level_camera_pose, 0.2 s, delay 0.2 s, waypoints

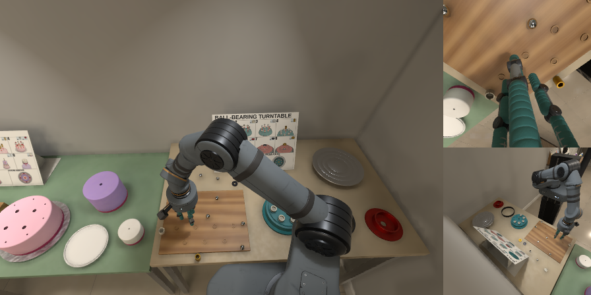R -132 793 361, 0 100 0, 100 0 3, 40. Base. Camera 881, 0 73 68, 100 0 0
R467698340500600500600500503040 B500500500

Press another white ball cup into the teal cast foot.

R445700334500600500600500503040
